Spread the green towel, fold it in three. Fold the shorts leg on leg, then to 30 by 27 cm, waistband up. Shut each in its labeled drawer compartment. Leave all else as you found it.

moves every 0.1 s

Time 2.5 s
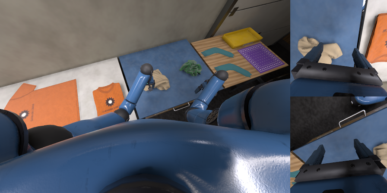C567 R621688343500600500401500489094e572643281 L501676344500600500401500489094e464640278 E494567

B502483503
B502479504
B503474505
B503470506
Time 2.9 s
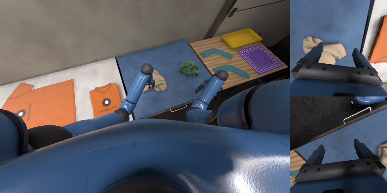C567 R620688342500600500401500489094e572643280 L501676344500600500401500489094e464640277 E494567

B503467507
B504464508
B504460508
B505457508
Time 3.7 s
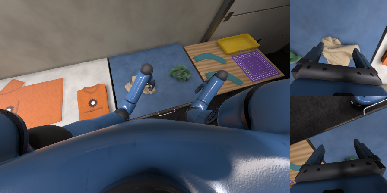C567 R620688342500600500401500489094e572643280 L501676344500600500401500489094e464640277 E494567

B506445512
B506443512
B506442512
B507441512
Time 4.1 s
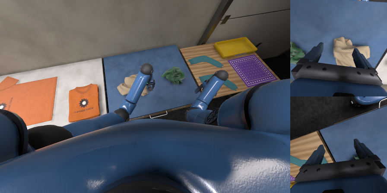C567 R620688342500600500401500489094e572643281 L501676344500600500401500489094e464640277 E494567

B507441512
B506440512
L500500500 B506441512
B506442512
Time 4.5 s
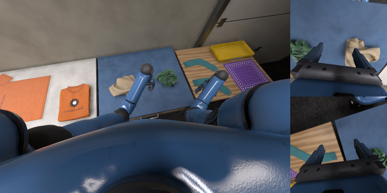C567 R620689342500600500401500489094e568643279 L501676344500600500401500489094e460640277 E494567

B507442512
B506443512
B506445512
B506447511
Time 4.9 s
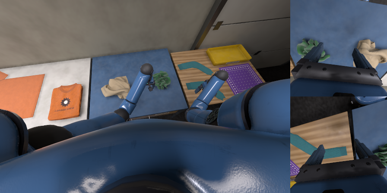C567 R620689342500600500401500489094e568643279 L501676344500600500401500489094e460640277 E494567

B506449510
B505452510
B504454510
B504457509
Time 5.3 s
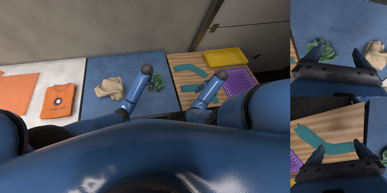C567 R620689342500600500401500489094e571643280 L501676344500600500401500489094e463640277 E494567

B504461508
B504465507
B504468507
B503471506
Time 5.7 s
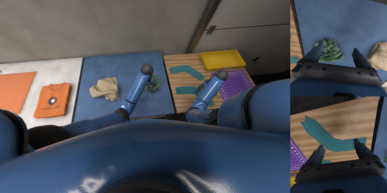C567 R620689342500600500401500489094e570643280 L501676344500600500401500489094e462640277 E494567

B502475505
B502480504
B502485503
B501489502
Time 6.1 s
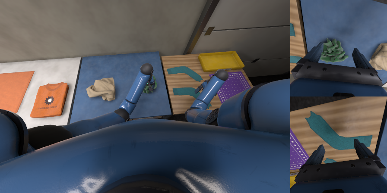C567 R620689342500600500401500489094e570643280 L501676344500600500401500489094e462640277 E494567

B501493502
hold
hold
hold
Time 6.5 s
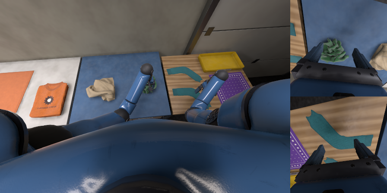C567 R620688342500600500401500489094e571643280 L501676344500600500401500489094e464640277 E494567

hold
hold
hold
hold
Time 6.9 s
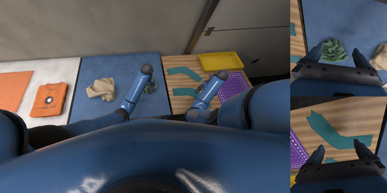C567 R620688342500600500401500489094e571643281 L501676344500600500401500489094e463640277 E494567

hold
hold
R489501501 L496502502501501500500
R478503502 L491506505502503500500
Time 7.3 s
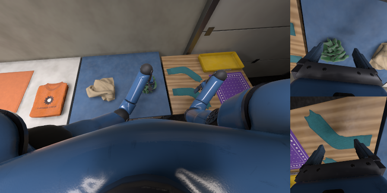C567 R617689343500600500401500489094e570644280 L500677345500600501401500490094e463640277 E494567

R466505503501500500500 L486510509503505500500
R456506504 L483512511503506499500
R452506505502500500500 L482512512503506499500
R452506505 L482512512504506500500
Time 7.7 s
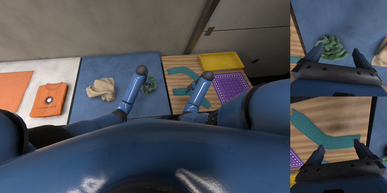C567 R598692345500600502401501489094e562647274 L493682350501600506400501499094e460642276 E494567

R452507504501500501500 L482513512505506500500
R453507504501500501500 L483513512504506499500
R453507505 L483512512504506499500
R453507505502500501500 L482512513504506500500
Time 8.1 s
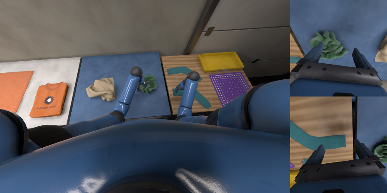C567 R576695347500600503401501489094e556648269 L485688355503599512400502509094e456643275 E494567

R453507504 L482513513504506500500
R453507505 L483513512504506500500
R453507505501500500500 L483512512504506500500
R453506504502500501500 L483512512504506499500
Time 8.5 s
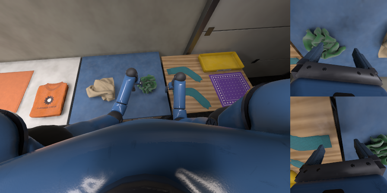C567 R555698348500600505401501489094e552649266 L477694361504598517402501518094e453643274 E494567

R453506505502500501500 L483512512504506499500
R453507505 L482512512504506500500
R452507505501500501500 L482512512504506500500
R454506505502500501500 L484512512504506500500
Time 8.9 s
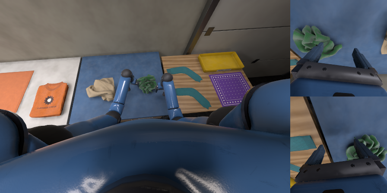C567 R534701350500600507401501489094e549649267 L469700366507597522404501528094e450643275 E494567

R463505504 L487510510503505500500
R474503503 L490507506502504500500
R487501502 L495503503
L499500501501500500500
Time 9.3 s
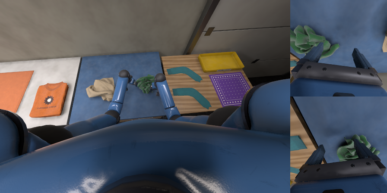C567 R524702351500600508401500489094e547648270 L466702369508597524405500532094e449643275 E494567

hold
hold
R500500500
hold
R499500500501500500460 L500500501500501500460
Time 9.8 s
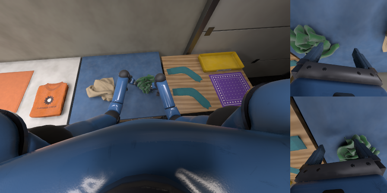C567 R524703351499600508401500489094e547648270 L465702369508597525405500532094e449643275 E494567

R499500499504498501460 L500500503500504499460
R499501498506497502460 L501500505501506499460
R498503497509496502500 L501501507501509500500
R497504498511495503460 L501502508501511500469
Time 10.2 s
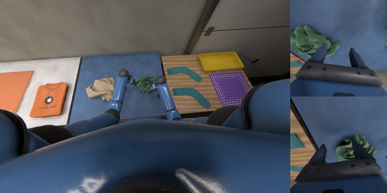C567 R524703351496598517401499485074e549649264 L466703371511596524409500541065e449642277 E494567

R497504498510495503460 L501503509501511499500
R497504499510495503500 L502504508500511499500
R496505500511495503500 L502505508500510500500
R496506500511495503500 L502505508501510500500
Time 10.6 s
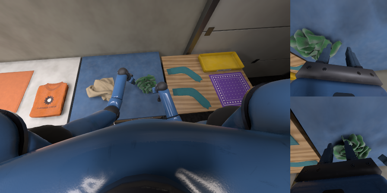C567 R522705350490594533403498477034e551649255 L466705375516596523417501556048e449640283 E494567

R496506500511495503500 L502506506501511499500
R496506500511495503500 L502506506501511499500
R496506500510495503500 L503507506501511499500
R496507501510495503500 L503507505501511499500
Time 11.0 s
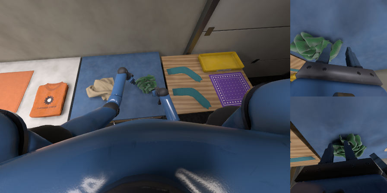C567 R520708351483587546405497469034e554649247 L467708378521596521428501569048e448638287 E494567

R496507501511495503500 L503507505501511500500
R496507501511495503500 L503508504501510500500
R496507501511495503500 L503508504501510499500
R496507502509496502500 L502509503500509499500
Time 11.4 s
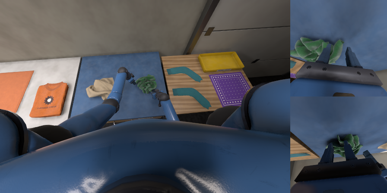C567 R518711351475577558408499461034e555648242 L469711380525595518440500580048e448635292 E494567

R496509502505498501500 L503509503500505500500
R495510504 L503510503
R496511508 L503512503
R496512511 L504514503
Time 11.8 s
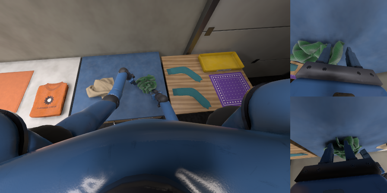C567 R517716353473574561409500459034e555649244 L470716381526595517444500583048e449631297 E494567

R495512513 L504516502
R495511511500499500500 L504514502
R497509509 L503510502
R498505506 L502506501
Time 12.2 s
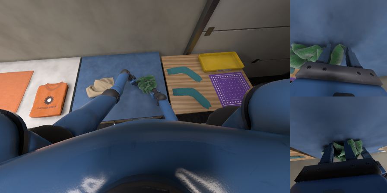C567 R515721358472574561409500459034e553649251 L472722382526595517444500583048e450626304 E494567

hold
hold
R500500499
hold
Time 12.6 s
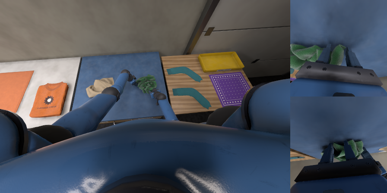C567 R514722359472574561409500459034e552649252 L472723382526595517444500583048e450625305 E494567

hold
hold
R500500503
R500500507 L501501500
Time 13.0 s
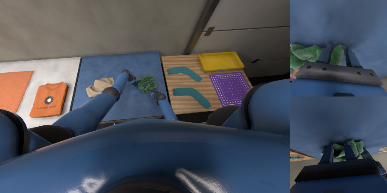C567 R514722359472574561409500459034e552649252 L472723382526595517444500583048e450625305 E494567

R501499505
hold
R500500500500500500497
L500501499500501500490
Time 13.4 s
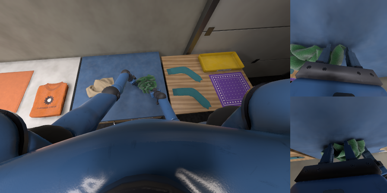C567 R515722361472574561409500459034e552649253 L472723382526595517444500583048e450624306 E494567

hold
R500500500500500500494
hold
L500500501
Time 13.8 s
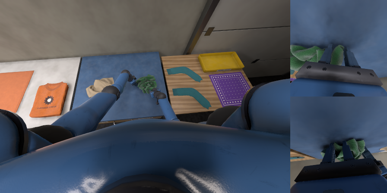C567 R514722361472574561409500459027e552649253 L472724382526595517444500583038e450623306 E494567

R500500500
R500501501500500500494 L500501500500500500490
hold
R500501501
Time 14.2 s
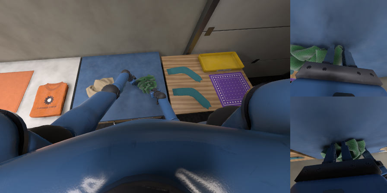C567 R514722361472574561409500459021e552649254 L472724383526595517444500583028e451622308 E494567

R499501501
R499500501500500500494 L501501499500500500490
R500500500
hold
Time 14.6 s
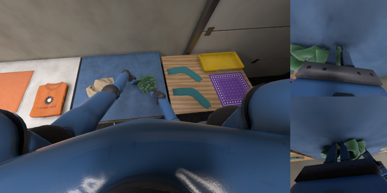C567 R514722362472574561409500459015e552649254 L472724383526595517444500583018e451622308 E494567

hold
R500501501500500500495 L500501499500500499491
hold
R499501502
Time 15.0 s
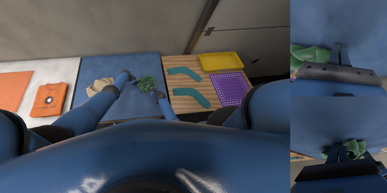C567 R514723362472574561409500459010e551649255 L472724383526595518444500583010e450622307 E494567

hold
R500500501500500500495 L501501499499500500495
R500500501500500500495 L501501500499500500495
R500501501 L501501499500500500500
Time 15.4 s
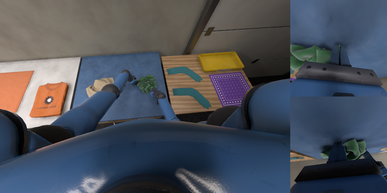C567 R514723362472574561409500459004e551649255 L472724383526595517444501583007e451621308 E494567

hold
hold
R500501500500500500490 L500500500
L500501500
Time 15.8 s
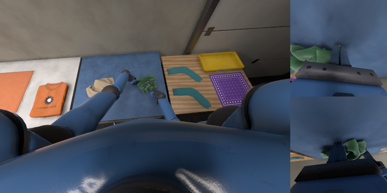C567 R514723362472574561409500459004e551649255 L472724383526595517444500583007e451623307 E494567

R500501501
hold
hold
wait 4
R499495502 L500495500501498499500
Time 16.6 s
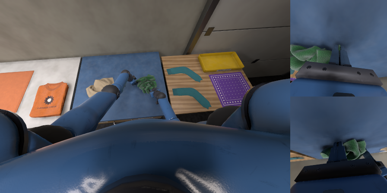C567 R514723362472574561409500459004e551649255 L472724383526595517444500583007e450622308 E494567

R499488502 L498488499501496499500
R500479503501500500500 L496480497502494498500
R500472503502500501500 L496472496504492497500
R499467504 L495467494504491496500
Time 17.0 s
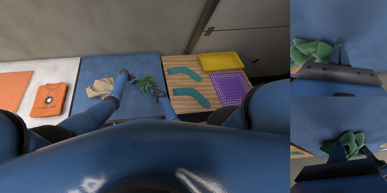C567 R514714363472573562409500459004e552649252 L471716381527594523437499578007e449634292 E494567

R499466504502501500500 L495465495504490495500
R500466505502501500500 L495465496504490495500
R500466506502500501500 L494465497504490496500
R499465507502499501500 L494465497505490496500
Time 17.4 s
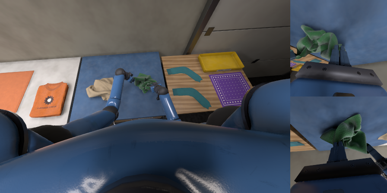C567 R514701365472572564409500460004e552649251 L469702380529590531427499569007e447641281 E494567

R499465507503500501500 L495465498506491495500
R499465507504500502500 L495465498507492495500
R498465506505499502500 L494464498509493495500
R498464507505499502500 L494464497509493495500
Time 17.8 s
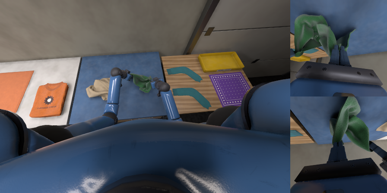C567 R513683368469567568409500459004e552649252 L466684378530583546418498557007e445645271 E494567

R499464508505500502500 L495464498509493495500
R499465508505500503500 L495465499509494496500
R499465507505499503500 L494465499510494496500
R499465508506499502500 L494464498510493495500
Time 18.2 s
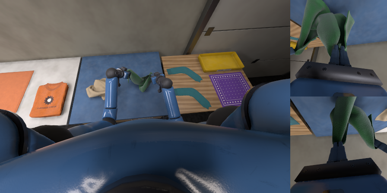C567 R513667371466561572409499458004e552649254 L464668377530574561413496548007e445647264 E494567

R499465508506500502500 L494464498509493495500
R498464508505500502500 L494464498509494495500
R498464509505499502500 L494464498509494496500
R499465509505499503500 L494464499509493496500
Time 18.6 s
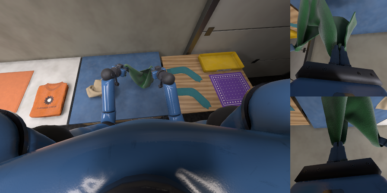C567 R512651375464553577410500457004e551649258 L461652376528562573408496539007e444648260 E494567

R499465509505499503500 L494464499510493495500
R499464509505499502500 L494463499510493495500
R499464509505500502500 L494463498509493495500
R499469508505500502500 L495468498508494496500
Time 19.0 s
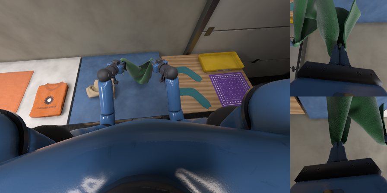C567 R512636379461546580410500457004e549649265 L458636375524549584404499528007e444648258 E494567

R499476506504499501500 L496476499507496497500
R499485504503499501500 L497485500504498498500
R500494502 L499493500
L500498500501499500500
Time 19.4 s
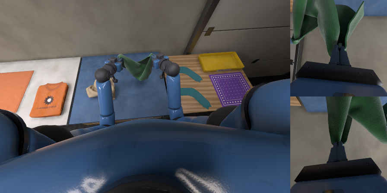C567 R511629381460542581410500456004e548648269 L457629375522543588403500524007e444648257 E494567

hold
hold
hold
hold
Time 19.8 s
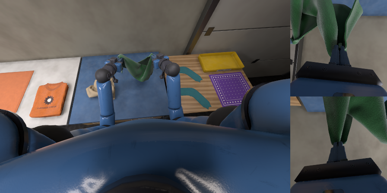C567 R511629381460542581410500456004e548648269 L457629375521542588403500524007e444648257 E494567

hold
hold
hold
hold
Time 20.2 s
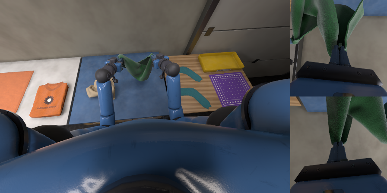C567 R511629381460542581410500456004e548648268 L457629375521542588403500524007e444648257 E494567

hold
hold
hold
hold
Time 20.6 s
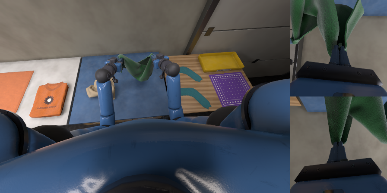C567 R511629381460542581410500456004e548648268 L457629375521542588403500524007e444648257 E494567

R503499500 L496499500500501500500
R507499500500499500500 L492499499
R512499500500498500500 L488500498500502500500
R515499501500497500500 L485500497500502500500
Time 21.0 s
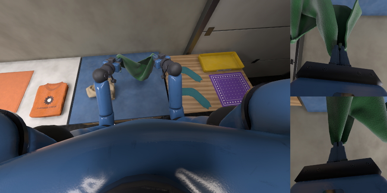C567 R513629381459542581411500455004e549648269 L455628375523542588403500525007e443648257 E494567

R516499501500497500500 L484499498500502500500
R516499500500497500500 L484499498500503500500
R516499500499497500500 L483499498500503500500
R516500501 L484499497500502500500
